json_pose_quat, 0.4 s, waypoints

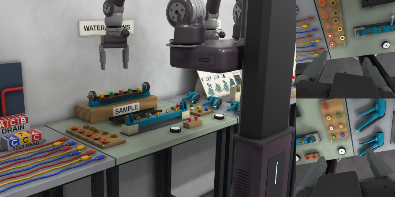R 377 -356 1076, 0 0 -100, 0 -100 0, 94. L 386 239 1100, -1 0 -100, -33 -94 0, 82. Base. Camera -739 1107 1298, 71 -66 -23, -68 -73 0
{"right": {"position": [0.377, -0.356, 1.076], "rotation": [0.000, 1.000, 0.000, -0.001], "gripper": 0.094}, "left": {"position": [0.386, 0.239, 1.100], "rotation": [0.002, -0.986, 0.167, 0.004], "gripper": 0.082}, "base": [0.000, 0.000, 0.000]}

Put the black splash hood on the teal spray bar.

{"right": {"position": [0.377, -0.357, 1.076]}, "left": {"position": [0.429, 0.165, 1.045], "rotation": [-0.002, -0.939, 0.344, -0.002]}}
